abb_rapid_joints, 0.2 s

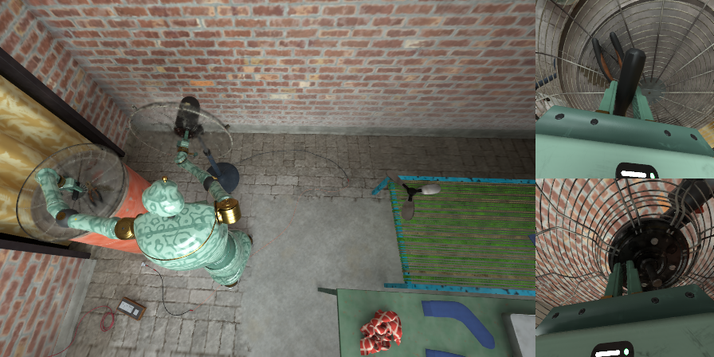R joints 56 -18 -48 40 -49 -66 50, 709 21 1058, 98 -21 3, 12 45 -89, 9. L joints 107 76 -100 52 129 -114 13, 402 684 1083, 0 0 -100, 1 100 0, 26. Torso joints 379. Base. Camera -298 -416 2359, 40 -3 -91, -17 -98 -4
T_ROB_R: MoveAbsJ [55.8,-18.0,-48.5,39.6,-49.3,-65.7,49.8], vmax, fine, tool0;
T_ROB_R: g_MoveTo 8.8;
T_ROB_L: MoveAbsJ [107.4,76.2,-100.4,51.9,129.1,-114.2,12.6], vmax, fine, tool0;
T_ROB_L: g_MoveTo 26.4;
Set_torso [379.4];
Set_base [0.0,0.0,0.0];

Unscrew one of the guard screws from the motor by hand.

T_ROB_R: MoveAbsJ [56.9,-16.9,-52.3,40.1,-45.0,-68.3,23.4], vmax, fine, tool0;
T_ROB_R: g_MoveTo 0.0;
T_ROB_L: MoveAbsJ [107.7,76.5,-100.3,52.5,129.0,-114.4,13.0], vmax, fine, tool0;
T_ROB_L: g_MoveTo 0.4;
Set_base [-0.3,0.0,0.0];
